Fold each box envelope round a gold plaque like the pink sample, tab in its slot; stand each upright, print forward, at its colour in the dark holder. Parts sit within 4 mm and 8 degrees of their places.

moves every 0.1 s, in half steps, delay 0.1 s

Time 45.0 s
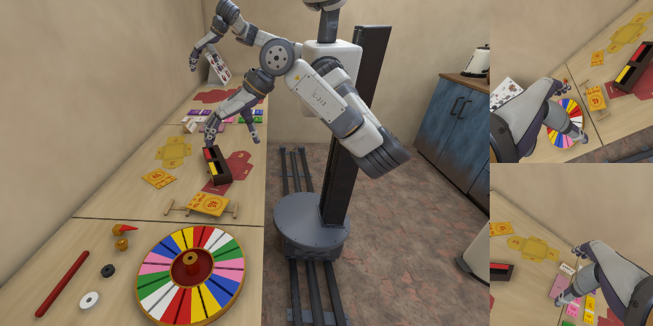C532 R460545506500600500401500511096t515488623i521606624m504606625r487607622l472604602e505520582 L491567382500600500599500489096t515512623i521394624m504394625r487393622l472396602e576570364

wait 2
R502504497497500498500
R503508492493498496500
R503512488487498494500e500506507
R504514482484498492500e501506510
R509518478479496489500e501508513
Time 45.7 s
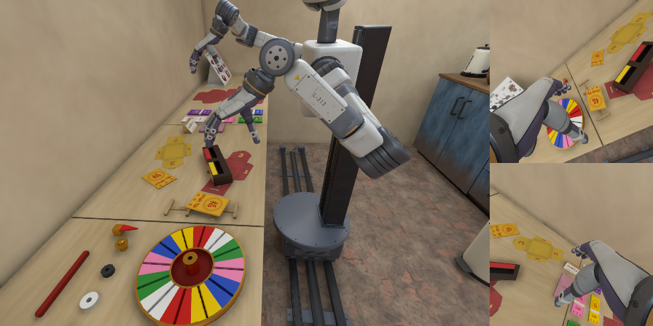C532 R461546504503600494401503510096t515488623i521606624m504606625r487607622l472604602e505521582 L491567382500600500599500489096t515512623i521394624m504394625r487393622l472396602e576570364

R514520471472496488500e499518516
R516522467466498483500e500522519
R519520462461500480500e501524522
R522518457457500475500e501526522
R526512455451500472500e501530524
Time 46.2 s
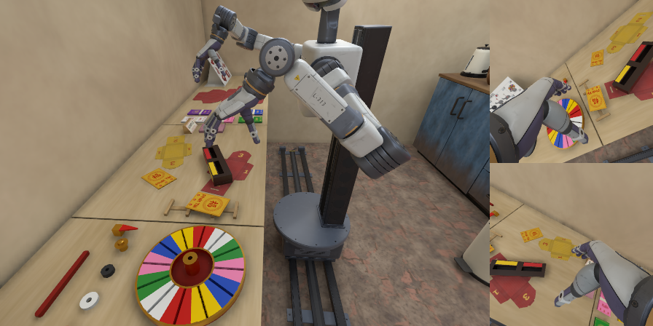C532 R466552494519591463402522504096t515488623i521606624m504606625r487607622l472604602e505526587 L491567382500600500599500489096t515512623i521394624m504394625r487393622l472396602e576570364

R529504454445504468500e504530528
R530496455441508463500e506532532
R529486457437510458500e508534533
R526474458434514454500e507538530
R521460463431518448500e508538529
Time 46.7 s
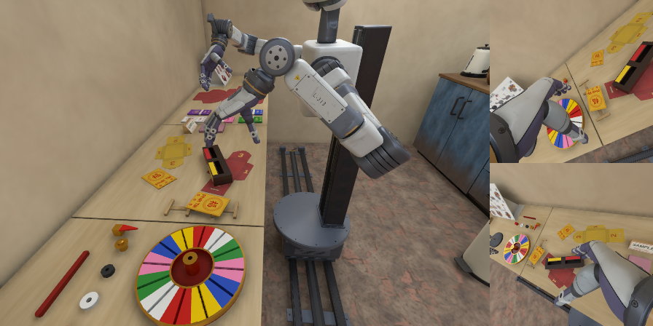C532 R473549482538556426413548492096t515488623i521606624m504606625r487607622l472604602e506533593 L491567382500600500599500489096t515512623i521394624m504394625r487393622l472396602e576570364

R515450469429522439500e510538530
R506442475427524431500e509544527
R496434483426528426500e508544521
R487432490427528417500e507542516
R477434495427526405500e504540509
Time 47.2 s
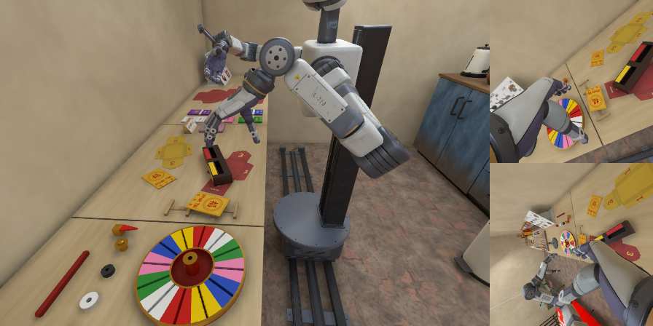C532 R474530474525472407452579463096t515488623i521606624m504606625r487607622l472604602e509545600 L491567382500600500599500489096t515512623i521394624m504394625r487393622l472396602e576570364

R469442500426524395500e500542500
R462456504426520385500e497538493
R461472506426514381500e496540491
R461488506429510380500e493536484
R464504506430504381500e492536479
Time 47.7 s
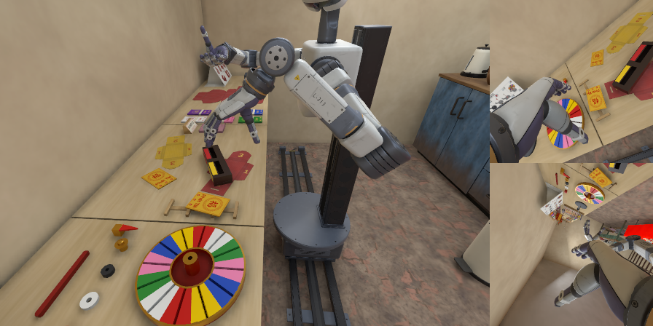C532 R464518476463429439511561422096t515488623i521606624m504606625r487607622l472604602e508552600 L491567382500600500599500489096t515512623i521394624m504394625r487393622l472396602e576570364

R466524505432502382500e492534479
R472536504431500384500e492532476
R476550504432500387500e493532477
R482560503432502389500e494534475
R489570503432504394500e495534474
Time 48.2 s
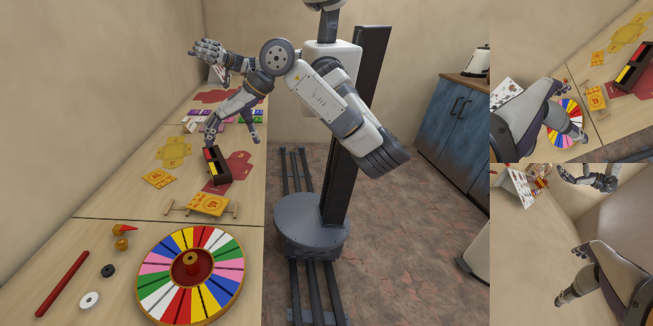C532 R453530479405482474530470410096t515488623i521606624m504606625r487607622l472604602e506562593 L491567382500600500599500489096t515512623i521394624m504394625r487393622l472396602e576570364

R499578502433506397500e496532476
R506582501435510400500e496528476
R513584501437514401500e496524476
R522586502440518408500e499526476
R528584504444522413500e499526478
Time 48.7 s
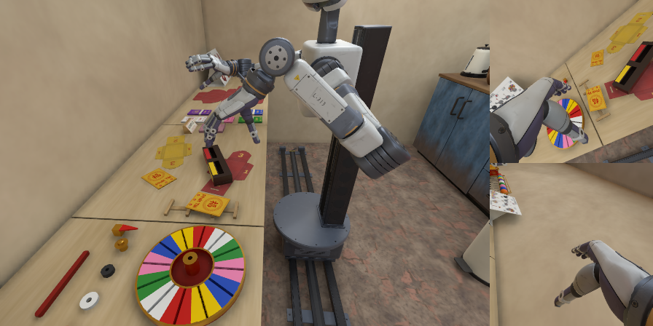C532 R455551479414545474478423440096t515488623i521606624m504606625r487607622l472604602e505568588 L491567382500600500599500489096t515512623i521394624m504394625r487393622l472396602e576570364

R533580504449524419500e500526477
R536576506455528425500e499524478
R541572507460530432500e499522478
R543568510464532437500e501520479
R545562511468532442500e502520482
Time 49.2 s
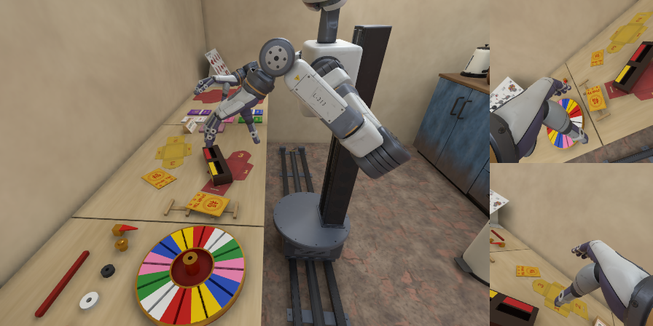C532 R467574481453579462418444487096t515488623i521606624m504606625r487607622l472604602e506576582 L491567382500600500599500489096t515512623i521394624m504394625r487393622l472396602e576570364

R544554513473532448500e501516484
R541550514479532454500e501518484
R539544513482530461500e501514484
R536538513486528465500e501514487
R535532515489526469500e501512487
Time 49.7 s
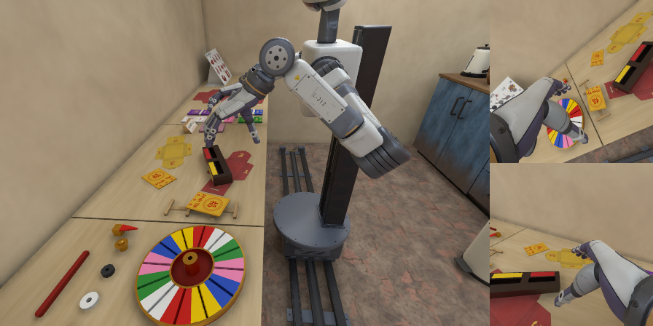C532 R477586483472585455404477517096t515488623i521606624m504606625r487607622l472604602e506580579 L491567382500600500599500489096t515512623i521394624m504394625r487393622l472396602e576570364

R531526515492522476500e502510489
R526522511494518480500e501508491
R520518510496516483500e501506491
R516514508497514486500e500504493
R511508505498508492500
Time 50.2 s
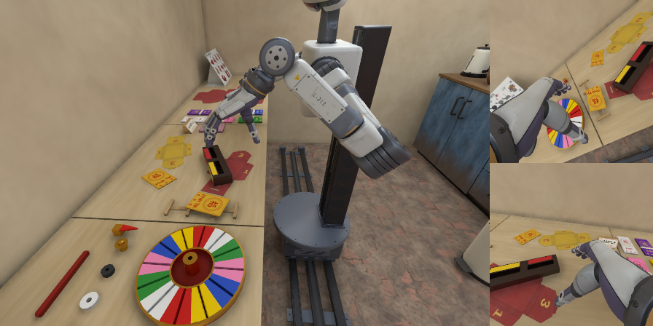C532 R484592486480586454406497535096t515488623i521606624m504606625r487607622l472604602e507582576 L491567382500600500599500489096t515512623i521394624m504394625r487393622l472396602e576570364

R507504504500504496500
hold
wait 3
L499500502
L495502504
L489502510502500501500
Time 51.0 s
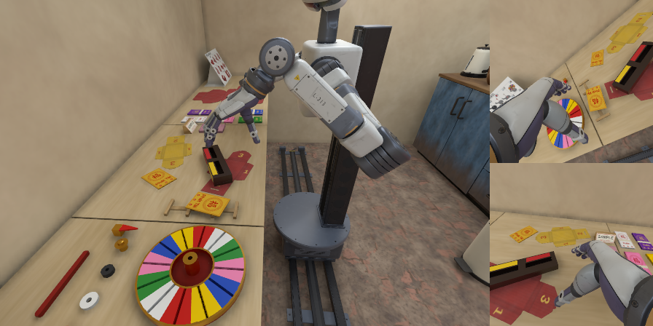C532 R485592487481587454407500538096t515488623i521606624m504606625r487607622l472604602e507583576 L491567382500600500599500489096t515512623i521394624m504394625r487393622l472396602e576570364

L485504517e488500500
L479504522503500502500e484502499
R500502500 L476504527503502502500e479498499
L471506531505502503500e479498499
L468506536505500503500e475496499
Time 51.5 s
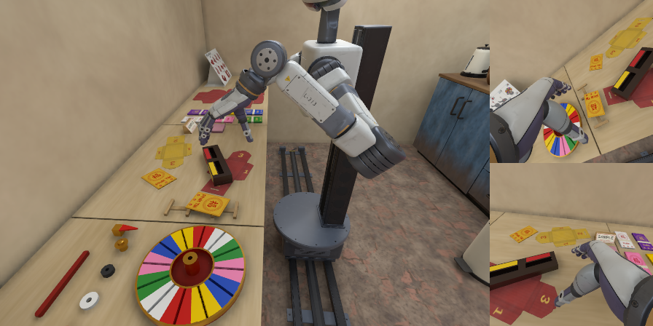C532 R485593487481587454407500538096t515488623i521606624m504606625r487607622l472604602e507583576 L485568388499600503599502488096t515512623i521394624m504394625r487393622l472396602e572570364

L466506543505500503500e472496499
L463506548505500503500e471494498
L464506550507500504500e473490497
L464508553507500504500e473488497
L465508556507500504500e467486500
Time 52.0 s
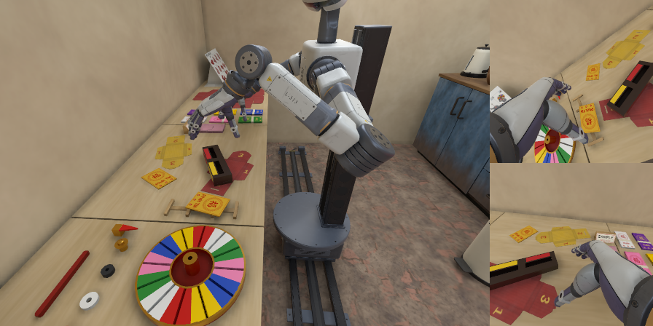C532 R485593487481587454407500538096t515488623i521606624m504606625r487607622l472604602e507583576 L477570399496600507599504489096t515512623i521394624m504394625r487393622l472396602e566568364

L466508559507500504500e467484500
R500500500 L468508558507500504500e469480500
L471510557507500504500e475476499
L475510555507498504500e474474500
L479512553505496503500e480474497
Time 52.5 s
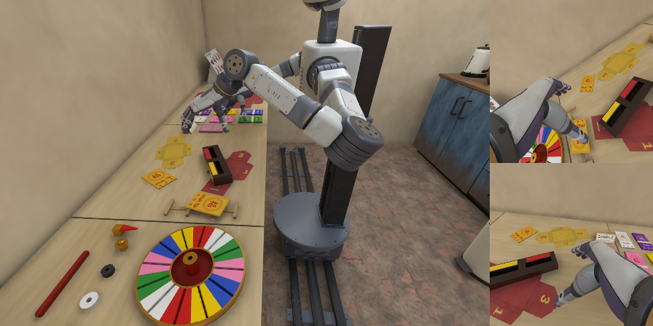C532 R485592487481587454407500538096t515488623i521606624m504606625r487607622l472604602e507583576 L469572414493599512599508489096t515512623i521394624m504394625r487393622l472396602e559563363

L482514548506496501500e479472499
L485516543508496503500e487474499
L488518538508494503500e491470499
L493520531509492501500e497468498
L496520526509492501500e499468497
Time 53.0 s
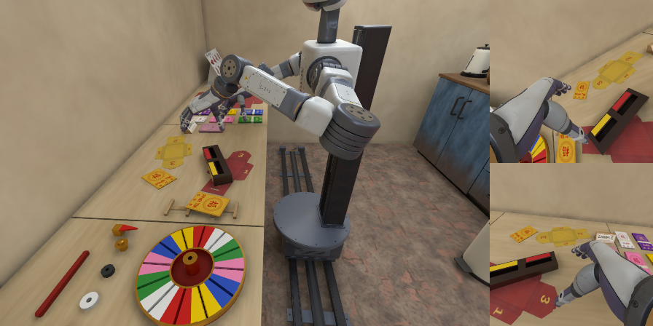C532 R485592487481587454407500537096t515488623i521606624m504606625r487607622l472604602e507582576 L465576426491598518599510495096t515512623i521394624m504394625r487393622l472396602e554553363

L499524521510492499500e503472495
L500522514510490499500e509472496
L505524508510488499500e511468497
Re500500500 L508524503510488499500e515470498
L510522499513488499500e518472497
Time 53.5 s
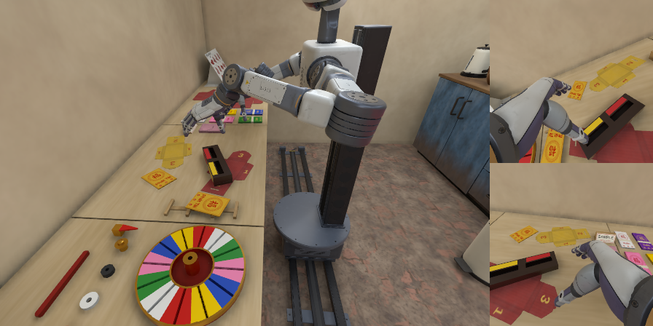C532 R485593487481587454407500538096t515488623i521606624m504606625r487607622l472604602e507583576 L465582429490596525599510504096t515512623i521394624m504394625r487393622l472396602e556547362

L509520496513488499500e521478497
L511526493514486497500e524482496
L513524491514486497500e523486498
L514522492514488497500e525488497
L514518492514490497500e525492497
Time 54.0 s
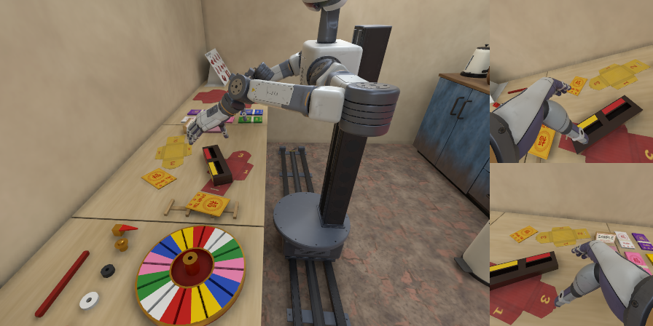C532 R485592487481587454407500537096t515488623i521606624m504606625r487607622l472604602e507583576 L468587428488593535598507517096t515512623i521394624m504394625r487393622l472396602e562541362

L514516492514490497500e522496499
L511516493511490497500e520496498
L511516493511490497500e516496501
L510514495511492497500e517500499
L509510496510492499500
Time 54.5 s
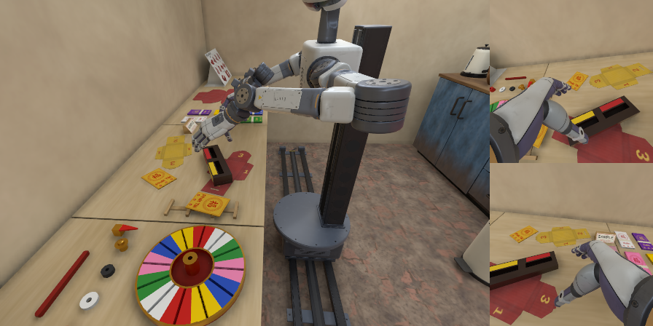C532 R485592487481587454407500537096t515488623i521606624m504606625r487607622l472604602e507582576 L471591427486589544597502526096t515512623i521394624m504394625r487393622l472396602e567540361

L508508498507494500500
L507506497506496499500
L504504498
L501502498503498499500
hold
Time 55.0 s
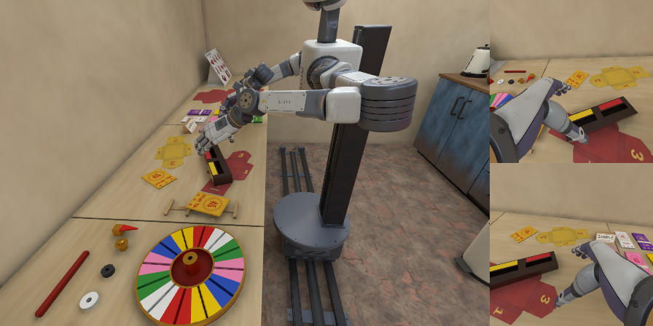C532 R485592487481587454407500537096t515488623i521606624m504606625r487607622l472604602e507582576 L472592426485587548596500529096t515512623i521394624m504394625r487393622l472396602e570540361

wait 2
Lm500502500
Li498500500m500519499r500511501l500502501
Li496500500m500544485r500542494l502524507
Li495500500m502556462r502564467l506554496
Li496500500m502543456r503553448l507562468
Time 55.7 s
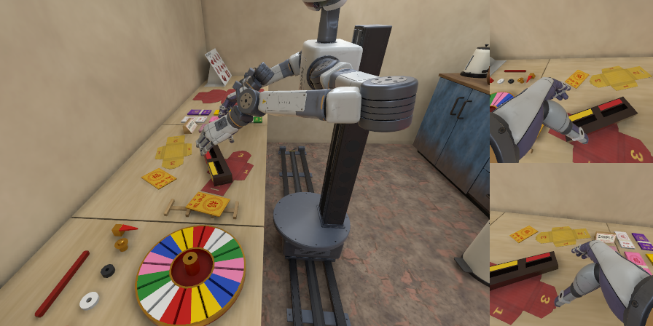C532 R485592487481587454407500538096t515488623i521606624m504606625r487607622l472604602e507582576 L472592426485586548596500530081t515512623i518394624m504437611r488435615l474421609e570540361

Lm502520467r502526452l504540454
Ll502514464
Lm500502493r500500492
Lm500500495l501500497
Rm500498500 Lr500499499l501500498
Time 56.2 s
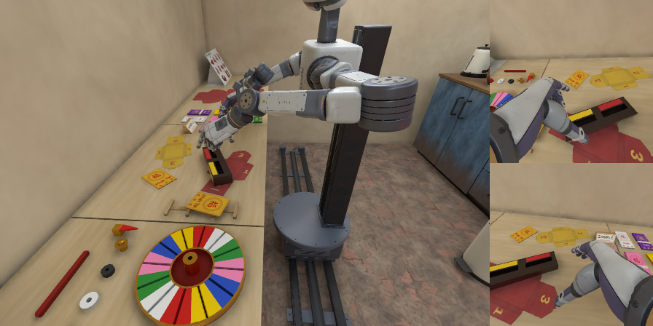C532 R485592487481587454407500537096t515488623i521606624m504606625r487607622l472604602e507582576 L472592426485586548596500529071t515512623i515395624m506457576r490460567l479462564e570540361

Ri498500500m500481499r500489501l500498501 Ll501500498
Ri496500500m500456485r500458494l502476507
Ri495500500m502444462r502436467l506446496 Ll500500498
Ri496500500m502457456r503447447l507438468
Rm502480467r502475452l504460454
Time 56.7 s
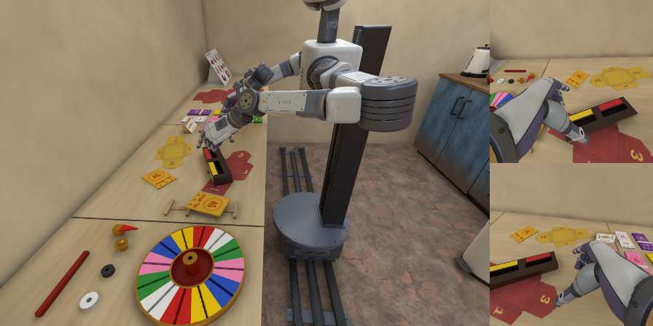C532 R485592487481587454407500538074t515488623i516605624m505549592r489544593l477552599e507582576 L472592426485586548596500529072t515512623i515395624m506457574r490460566l479462561e570540361

Rl502486464 Ll500499499
Rm500498493r500500493
Rt500501501i500498501m500500495r500500497l501501493 Lt500499500i500504501
R505512489t500512501i500490501e495494492 L499510509t500497501i500507502
R514532473i500491501r500500499e491490485 L496526526t500489503i500514504m500500498r500500498l501500498
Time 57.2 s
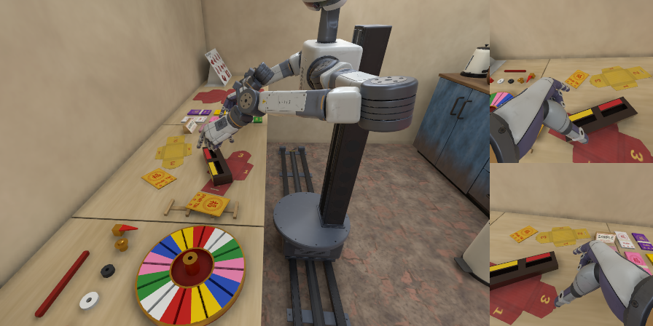C532 R485593487481587454407500538071t515488623i515605624m506543575r490540567l479539561e507582576 L472592426485586548596500530070t515512623i515397624m506457574r490460566l478461560e570540361

R523556455t500508502i500494502e496506469 L492544542t500496501i500501500m501500500r500500499l501500500
R527572441t500519502i500483503m500500498r500500498l500500498e504526453 L489556552m500500501
R530586441t500499499i500497500m501500500r500501500l500499500e512542451 L489564559r500500501l500500501
R526590450i500502499m500500501r500500501e518544459 L488564561
R519584465497500501500t500493498r500500501e519540477 L489558552
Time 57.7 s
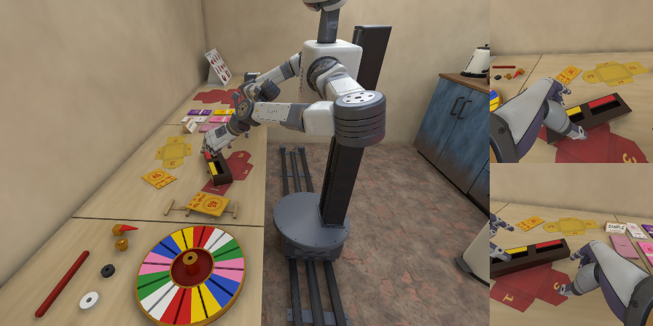C532 R491609475481587454407500538046t515505626i515587628m506544573r490540565l478539559e507586567 L470605438485586548596500529062t515507624i515404627m506457574r490460566l479461560e558547362

R510570480t500497499i500504499e517530492 L493546538
R504546493t500516501i500484501m500500498r500500498l501501499 L497532520
R501518498500500500500t500500499i500498500m500500499r500501500l500501500 L500514507
R500504500t500513500i500490501m500500498r500500499l500501499
R500500500t500492499i500508498m500500501r500500501l500500501 L500500500
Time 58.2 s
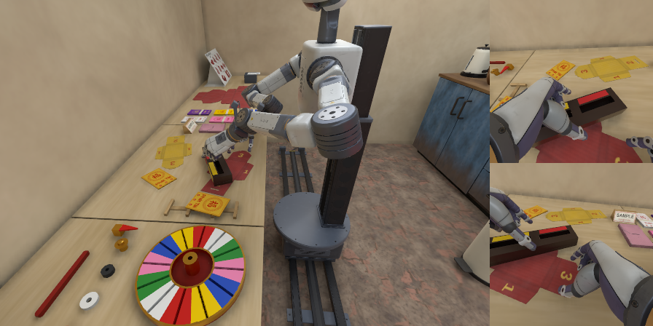C532 R493622471481586453407500538045t515506625i515589627m506544573r490541565l478539559e510593564 L469614445485586548596500529062t515507624i515404626m506456575r490460566l479461560e549555364

hold
R500502500 L498504499
R498510499 L498522496498500499500
R498520496501500498500 L497542493
R499524497 L496546495
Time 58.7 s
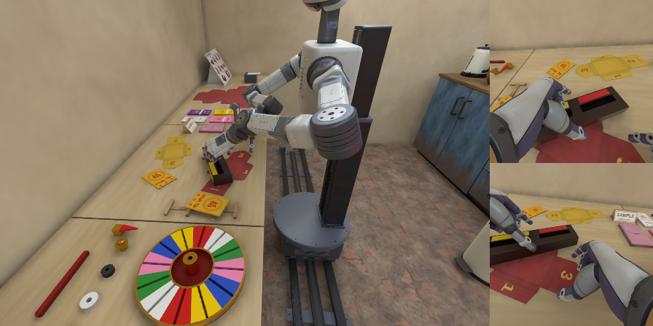C532 R493623471481586453407500538053t515500625i515594625m506544574r490540566l478539560e510593564 L469616445485587547596500530062t515507624i515404626m506456575r490460566l479461560e548556364

R501524498 L498538499
R500522500 L500524500
R499518502 L503516499
R500510500 L500508500
hold
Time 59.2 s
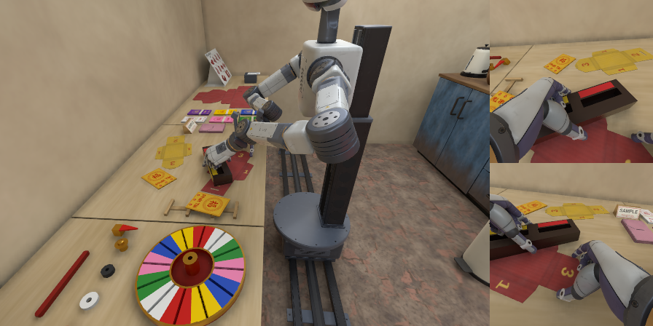C532 R493628471481587453407500538054t516500625i515594625m506544574r490540566l478539560e512595565 L468623444485587547596501529062t515507624i515404626m506456575r490460566l479461560e547558365

hold
R501506498t499503500i499493497
R503508499t499504499i499493496
Rt499504498i500492493 Lr501500500
R500508500t498506496i500498500
Rt498507493i500500502
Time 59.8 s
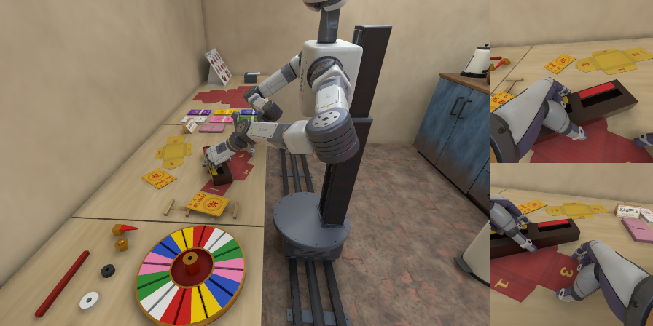C532 R494628471482586453407501537050t517501624i515589621m506544574r490540566l478539560e512596565 L468623444485587546596501529062t515507624i515404626m506456575r490460566l479461560e547559365

Rt498506497i500497501
Rt499505504i500491498m500500499r500500499l500500499
Rt501508505i500486497m500500497r500500497l501500497
Rt501512504i501484497
Rt500514501i501487498m500500497r500500497
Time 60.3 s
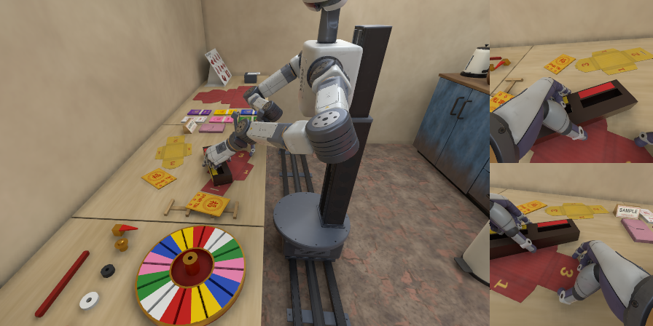C532 R493628471481586453407500538048t517503623i515588620m506544573r490540565l478539559e512596565 L468623444485587546596501529062t515507624i515404626m506456575r491460566l479461560e547559365

Rt498514500m500500497r500500497l501501497 Lr499500500
Rm500500497 Lt500495500i500498499
R499506497 L501504498t500489499i500506499
Rm500500497r500500497l500500498 L503504499t500488496
Lt500489491
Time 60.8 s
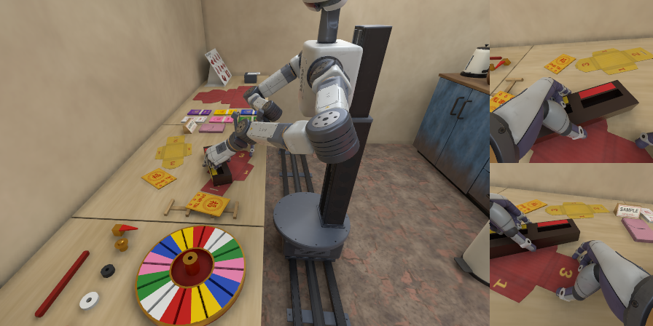C532 R494628471482586453407501537048t518503624i515587620m506544569r490540561l479540555e512596565 L468623444485587546596501529056t515502625i515405627m506456575r490460566l479461560e547559365

Lt500494493i500507489
Rm500500497r500501498l500501498 Lt500496502i499505497m500500499
Lt500489506i500509502m500500497r501500498l500500498
Lt501478503i501518505r501500497l501500497
Rm500501498r500501499l500501499 Lt502469498i503527501m500500497
